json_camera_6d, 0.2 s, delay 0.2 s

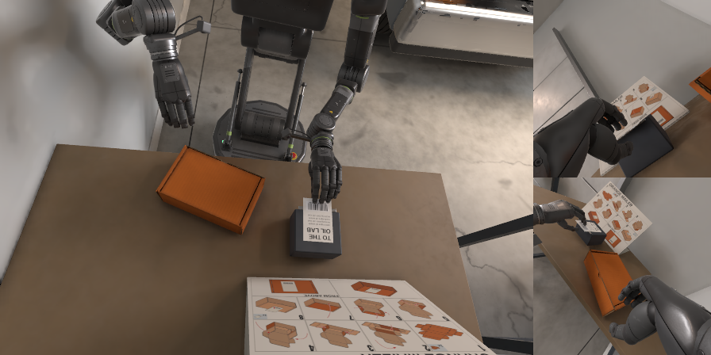R -206 -164 733, -7 51 86, 32 83 -46, 42, tips 15 18 125, 21 75 125, 4 75 126, -13 76 121, -27 78 109. L 131 52 756, -8 100 5, -1 -5 100, 28, tips 15 -25 124, 21 -68 126, 4 -68 125, -12 -69 122, -27 -71 109. Base. Camera 1570, 10 -41 -90
{"right": {"position": [-0.206, -0.164, 0.733], "rotation": [0.946, -0.242, 0.216, 0.318, 0.827, -0.463], "gripper": 0.042, "thumb": [0.015, 0.018, 0.125], "index": [0.021, 0.075, 0.125], "middle": [0.004, 0.075, 0.126], "ring": [-0.013, 0.076, 0.121], "little": [-0.027, 0.078, 0.109]}, "left": {"position": [0.131, 0.052, 0.756], "rotation": [-0.997, -0.081, -0.011, -0.007, -0.052, 0.999], "gripper": 0.028, "thumb": [0.015, -0.025, 0.124], "index": [0.021, -0.068, 0.126], "middle": [0.004, -0.068, 0.125], "ring": [-0.012, -0.069, 0.122], "little": [-0.027, -0.071, 0.109]}, "base": [0.000, 0.000, 0.000]}

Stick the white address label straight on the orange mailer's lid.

{"right": {"position": [-0.206, -0.164, 0.733], "rotation": [0.946, -0.242, 0.217, 0.318, 0.828, -0.463], "gripper": 0.042, "thumb": [0.015, 0.018, 0.125], "index": [0.021, 0.076, 0.125], "middle": [0.004, 0.075, 0.126], "ring": [-0.013, 0.076, 0.121], "little": [-0.027, 0.078, 0.109]}, "left": {"position": [0.131, 0.061, 0.753], "rotation": [-0.997, -0.082, -0.012, -0.008, -0.054, 0.999], "gripper": 0.028, "thumb": [0.015, -0.025, 0.125], "index": [0.021, -0.069, 0.126], "middle": [0.004, -0.068, 0.125], "ring": [-0.012, -0.070, 0.122], "little": [-0.027, -0.071, 0.109]}, "base": [0.000, 0.000, 0.000]}
